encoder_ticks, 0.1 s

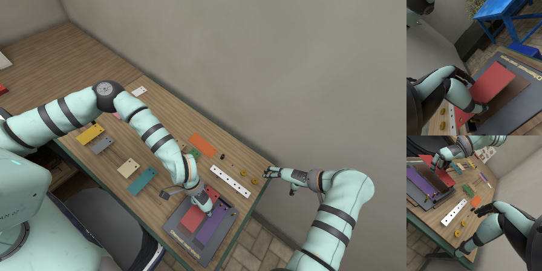R joints 75 69 -47 56 160 -121 -40, 554 -384 1025, 0 0 -100, 0 100 0, 81, tips 13 -10 103, 18 89 104, 3 90 105. L joints 108 12 -87 89 102 -44 23, 348 -227 942, -1 -1 -100, 0 100 -1, 34, tips 12 -7 105, 12 -70 105, 5 -38 52. Torso joints 223. Base. Camera 220 -240 1599, 47 24 -85, 61 -79 11
2906,2833,1512,2682,3870,675,1589,81,13,-10,103,18,89,104,3,90,105,3277,2187,1058,3066,3211,1543,2311,34,12,-7,105,12,-70,105,5,-38,52,223,0,0,2048

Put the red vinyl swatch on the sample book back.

2906,2833,1512,2682,3870,675,1589,81,13,-10,103,18,89,104,3,90,105,3256,2178,1043,3062,3175,1562,2316,19,13,-23,103,14,-55,103,5,-38,52,223,0,0,2048
